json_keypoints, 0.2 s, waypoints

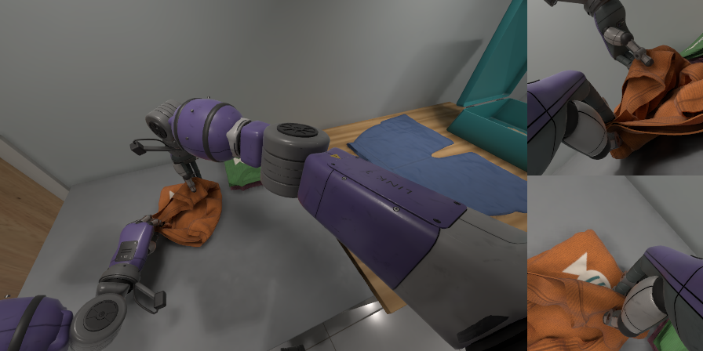R 552 130 862, -44 -16 -88, 83 30 -47, 3, tips 16 39 124, 20 59 126, 4 56 125, -12 53 122. L 453 229 820, 66 3 -75, -75 11 -65, 0, tips 12 -44 122, 18 -57 126, 3 -57 126, -13 -50 122. Base. Head -11 47. Camera 174 -16 1283, 67 -14 -73, -20 -98 0
{"right": {"points": [605.5, 149.3, 967.6, 542.6, 126.4, 867.3, 561.9, 133.4, 856.4], "thumb": [15.8, 39.1, 123.6], "index": [20.0, 58.5, 125.8], "middle": [3.5, 56.1, 124.6], "ring": [-12.5, 52.6, 122.1]}, "left": {"points": [373.6, 225.4, 909.8, 445.3, 229.9, 813.2, 460.3, 227.7, 826.2], "thumb": [11.6, -44.3, 122.1], "index": [17.5, -57.3, 125.9], "middle": [2.6, -56.7, 126.1], "ring": [-12.6, -49.8, 121.9]}, "base": [0.0, 0.0, 0.000], "head": [-0.199, 0.821]}

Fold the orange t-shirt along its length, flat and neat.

{"right": {"points": [605.8, 146.7, 961.6, 543.6, 126.4, 860.6, 560.4, 131.9, 851.1], "thumb": [19.6, 69.1, 108.6], "index": [19.7, 38.6, 117.5], "middle": [4.3, 47.2, 120.6], "ring": [-12.2, 52.1, 121.2]}, "left": {"thumb": [19.5, -69.3, 109.1], "index": [19.7, -36.6, 117.2], "middle": [5.0, -45.8, 121.0]}, "base": [0.1, 0.2, 0.000], "head": [-0.197, 0.821]}
